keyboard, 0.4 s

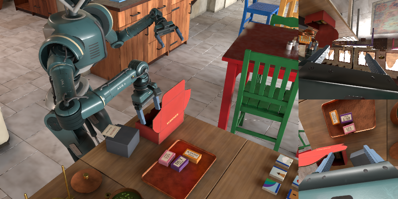R 4 725 978, 21 98 -2, -58 11 -81, 92. L 127 657 1553, 43 47 -77, 90 -13 42, 110. Base. Camera 942, 0 56 83, 100 0 0

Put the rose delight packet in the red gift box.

R> d45 f70 s30 k2 q2 j3
